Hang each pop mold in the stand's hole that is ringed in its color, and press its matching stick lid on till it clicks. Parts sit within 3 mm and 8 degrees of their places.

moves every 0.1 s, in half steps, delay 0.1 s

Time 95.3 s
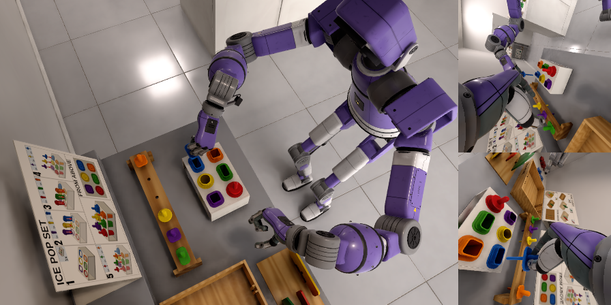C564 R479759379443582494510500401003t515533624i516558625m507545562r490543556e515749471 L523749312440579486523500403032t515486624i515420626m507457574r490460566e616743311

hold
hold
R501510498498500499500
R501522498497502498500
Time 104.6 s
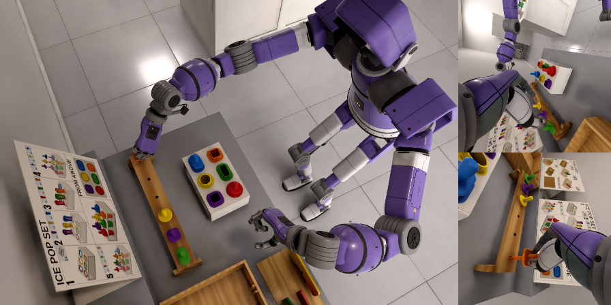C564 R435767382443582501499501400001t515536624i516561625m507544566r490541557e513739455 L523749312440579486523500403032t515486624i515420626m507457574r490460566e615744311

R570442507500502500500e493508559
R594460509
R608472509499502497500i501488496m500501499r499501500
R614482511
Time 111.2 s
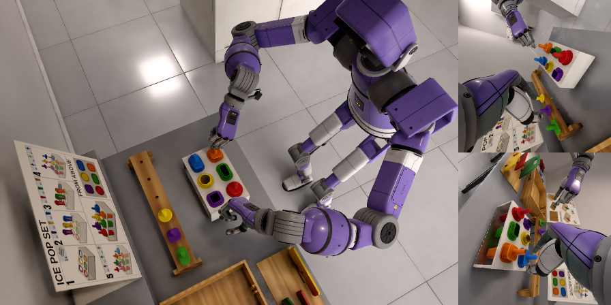C564 R490763394443582491510497401015t515526624i515568626m506544572r490540566e519751490 L497757322445578472545500411017t515476624i515431625m507457574r490460566e598747318

R435436572501474503500 L387536548499476502500
R428444579501474503500 L388542546499476502500
R425456580502472504500 L393546545498476503500
R426468578501472506500 L403548542498476503500
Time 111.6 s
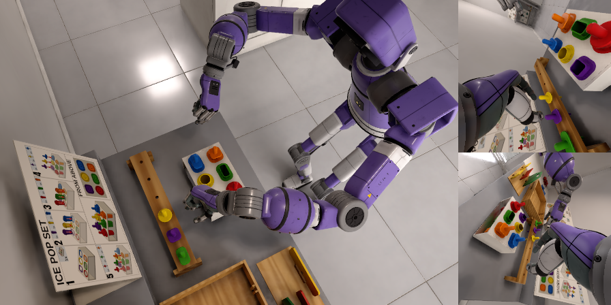C564 R475751410444580481530498405015t515526624i515568626m506544574r490540566e520740503 L473766332450578462560500420017t515476624i515431625m507457574r490460566e580747332

R435484572501472506500 L416546537498476503500
R452496555502478504500 L441536525498482503500
R469500534501484503500 L465526515498488503500
R485502514 L484514506
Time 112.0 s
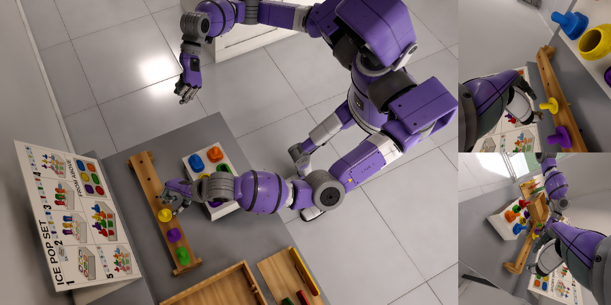C564 R464749422446579471547500411015t515526624i515568626m506544574r490540566e521738506 L459774338455577455570500429017t515476624i515431625m507457574r490460566e569745343

hold
hold
hold
L499508497500498500500
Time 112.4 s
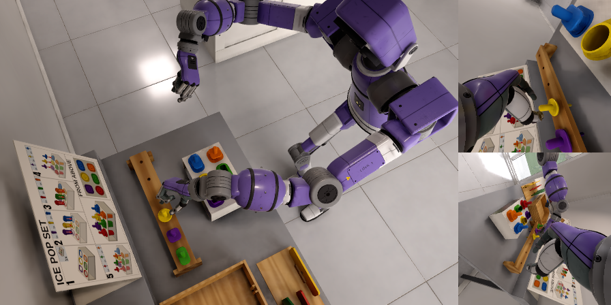C564 R463749423446579471547500412015t515526624i515568626m506544574r490540566e521738506 L459775338455576454571500429017t515476624i515431625m507457574r490460566e569745344

L496516495
L495526494
L493530493
L491530492
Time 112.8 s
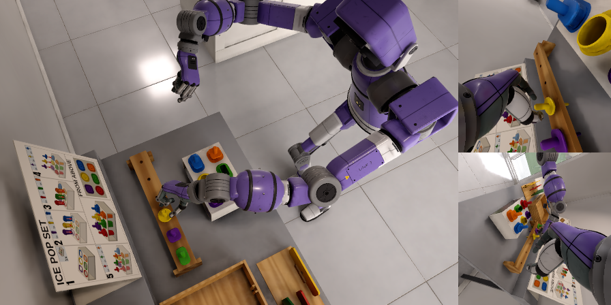C564 R463749423446579471547500412015t515526624i515568626m506544574r490540566e521738506 L458780337455576454571500430017t515476624i515431625m507457574r490460566e568746346

L493526493
L496518495
L497512498
hold
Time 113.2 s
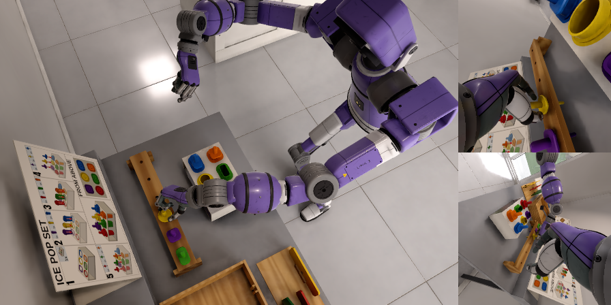C564 R463749423446579471547500412015t515526624i515568626m506544574r490540566e521738506 L457784335455576454571500430017t515476624i515431625m507457574r490460566e567746348

hold
hold
Lt500496500i500504500
hold
Lt500496500i500504500
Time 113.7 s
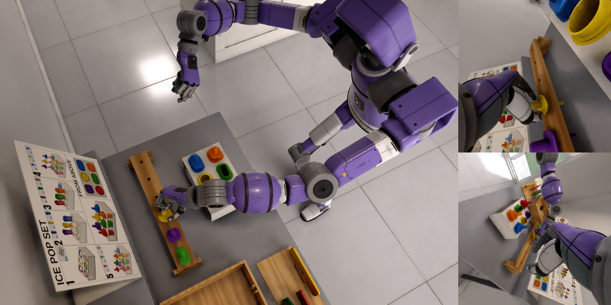C564 R463749423446579471547500412015t515526624i515568626m506544574r490540566e521738506 L457784336455576454571500430013t515473624i516433625m507457574r490460566e567746348

Lt500497500i500504500
Lt500497500i500504500
Lt500497500i500505500
Lt500497500i500505500
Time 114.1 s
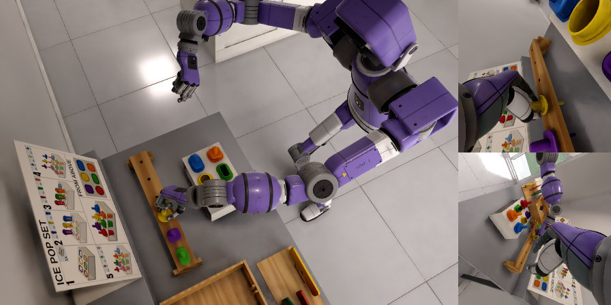C564 R463749423446579471547500412015t515526624i515568626m506544574r490540566e521738506 L457784336455576454571500430007t515469624i516438625m507457574r490460566e567746348

Lt500497500i501505500
Lt500497500
Lt499500500i500502499
Lt500495499i500507498m500500499
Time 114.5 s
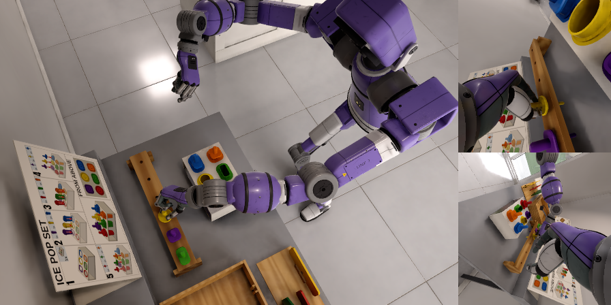C564 R463749423446579471547500412015t515526624i515568626m506544574r490540566e521738506 L457784336455576454571500430004t515468624i516441626m507457574r490460566e567746348

Lt501490497i502511496m500500497r500500497
Lt501487496i502513496
Lm500500497r500500497
L500496500t501488496i502513495m500500497r500500497
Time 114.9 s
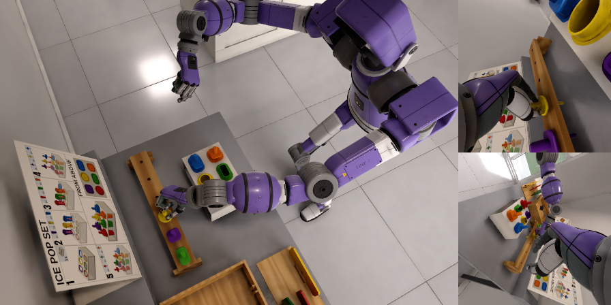C564 R463749423446579471547500412015t515526624i515568626m506544574r490540566e521738506 L456784336455576454571500430002t515466624i516442626m507457571r490460562e567746348

L500486500m500500497
L501466498m500500497r500500497
L500444500
L505426506i502513496m500500497r500499497
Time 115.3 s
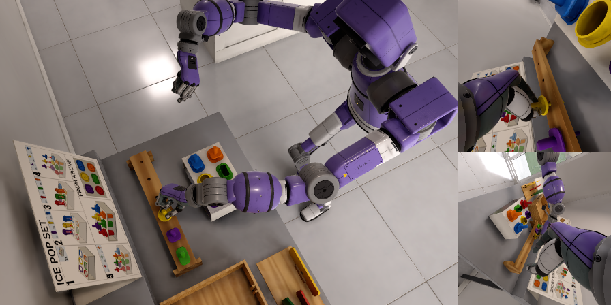C564 R463749423446579471547500412015t515526624i515568626m506544574r490540566e521738506 L457777336455576454571500430002t515467624i516442625m507456567r490459559e567744347

L514416515
L531420529m500500497
L552434548m500499498r500499499
L570452568e535522463
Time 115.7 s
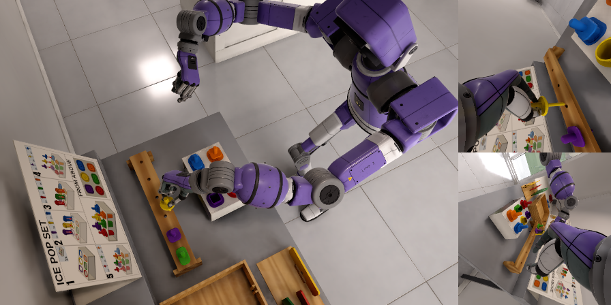C564 R463749423446579471547500412015t515526624i515568626m506544574r490540566e521738506 L463760342455576454571500430002t515467624i516442626m507456564r490458557e571743340

L580472577501498498500
L583492580
L579508576
L561518559
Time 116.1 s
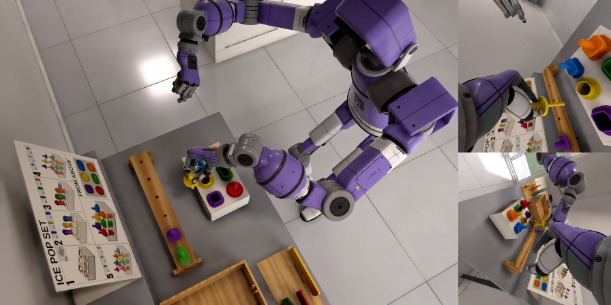C564 R463749423446579471547500412015t515526624i515568626m506544574r490540566e521738506 L481757359455576453572500431003t515467624i516442626m507455564r490458556e578751335

L544520542
L525516524501498498500
hold
L501502503
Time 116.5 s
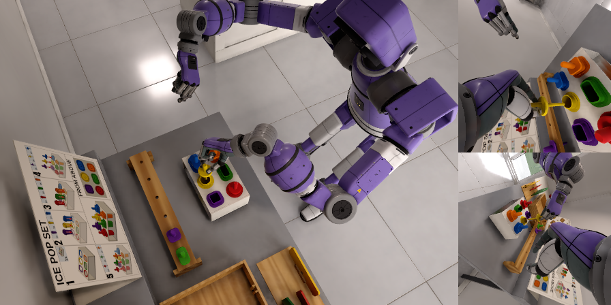C564 R463749423446579471547500412015t515526624i515568626m506544574r490540566e521738506 L487760364456577453573500431003t515467624i516442626m507455564r490458556e581755336

hold
hold
L499510502500502500500
L499522502501504503500
L497540501
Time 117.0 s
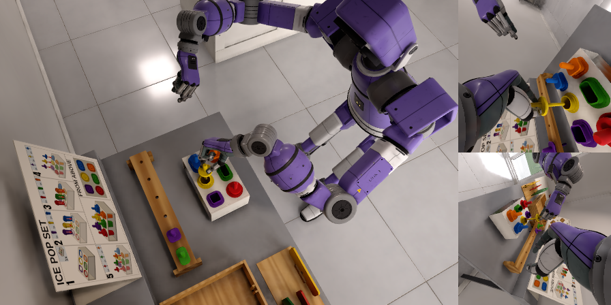C564 R463749423446579471547500412015t515526624i515568626m506544574r490540566e521738506 L487762365455576454572501430003t515467624i516442626m507455564r490458556e582756336

L497554501502502501500
L500560500
L500556500
L500546500
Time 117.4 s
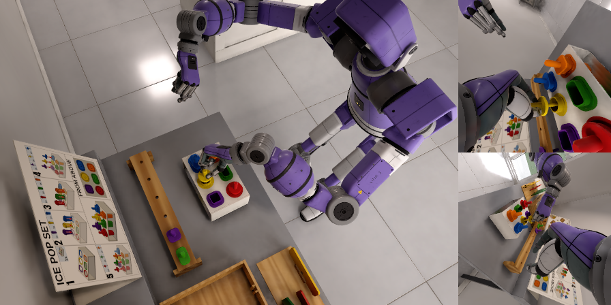C564 R463749423446579471547500412015t515526624i515568626m506544574r490540566e521738506 L487774365454577455571501430003t515467624i516442626m507455564r490458556e586762337

L500534500
L500518500
L500510500
hold
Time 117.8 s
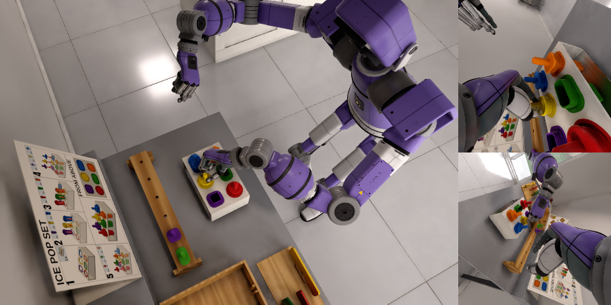C564 R463749423446579471547500412015t515526624i515568626m506544574r490540566e521738506 L487779365454576455571502430003t515467624i516442626m507455564r490458556e587764337

L500504500
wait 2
L500510500t503488496m500499499r500499499
L500514500
L500518500
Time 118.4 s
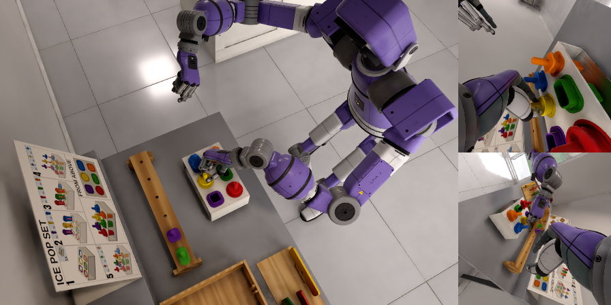C564 R464749423446579471547500412015t515526624i515568626m506544574r490540566e521738506 L487779365453576455571502430003t514467624i516442626m507454563r490457556e588764337

L500520500
hold
L501514498
L501506498
L500494500
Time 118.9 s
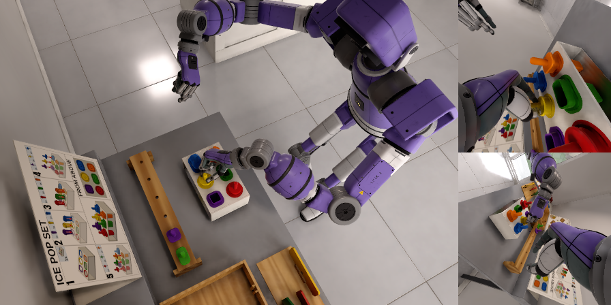C564 R464749423446579471547500412015t515526624i515568626m506544574r490540566e521738506 L487780365453576455571502430003t514467623i516442626m507454563r490457555e588764337

L500488500
L500486500
L500490500
hold
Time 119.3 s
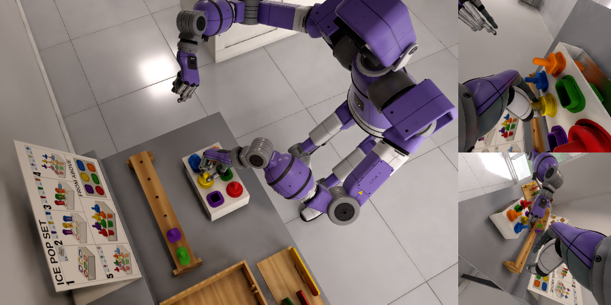C564 R463749423446579471547500412015t515526624i515568626m506544574r490540566e521738506 L487777365454577455571502430003t516467624i516443626m507454563r490457555e587763337

hold
L500508500
L500514500
L500510500
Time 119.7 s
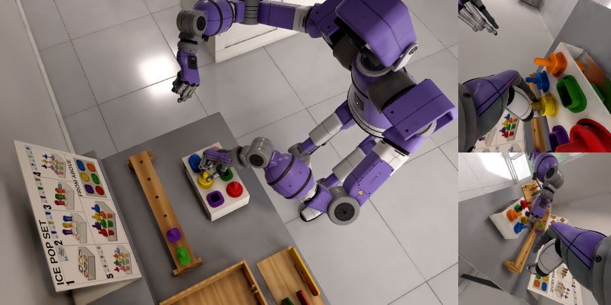C564 R463749423446579471547500412015t515526624i515568626m506544574r490540566e521738506 L487778365454577455571501430003t516467624i516443626m507454563r490457555e587764337

L500504500
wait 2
Lt501494499i501507498
Lt501500500i500501500
Lt500501500i500499500
Lt500502500i500499500
Lt500502500i500498500
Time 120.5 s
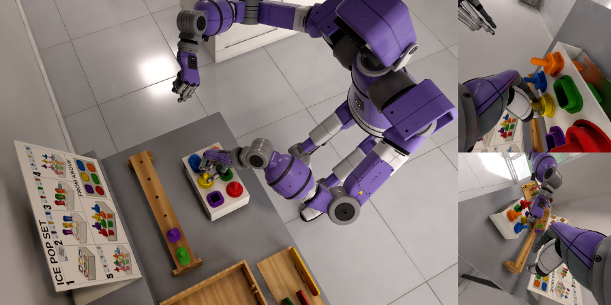C564 R463749423446579471547500412015t515526624i515568626m506544574r490540566e521738506 L487779365454577455571501430006t515469624i516441626m507454563r490457555e587764337

Lt501503500i500497500
Lt500505500i499492499m500502503r500502504
Lm500501503r500503506
Lt499502501m499500505r500502508
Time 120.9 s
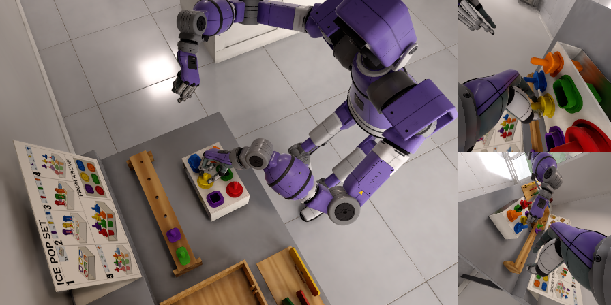C564 R463749423446579471547500412015t515526624i515568626m506544574r490540566e521738506 L487779365454577455571501430013t515473624i515434625m507456565r490459559e587764337

Lm500500504
L500494500m500502505r500500504
L500484500i500501500m500502504
L498472496m500501504
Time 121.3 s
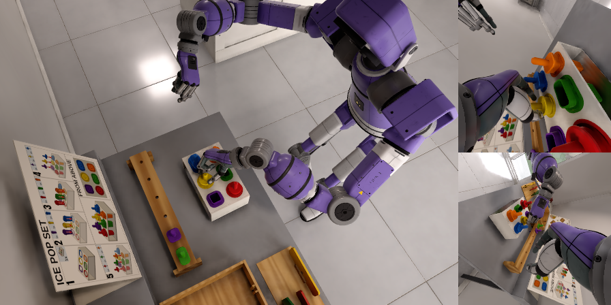C564 R463749423446579471547500412015t515526624i515568626m506544574r490540566e521738506 L487778365454577455571502430014t515474625i515432625m507458571r490460565e587763337

L496458492
L489452478501498498500
L476454454502496497500m499499501
L466466430503496495500
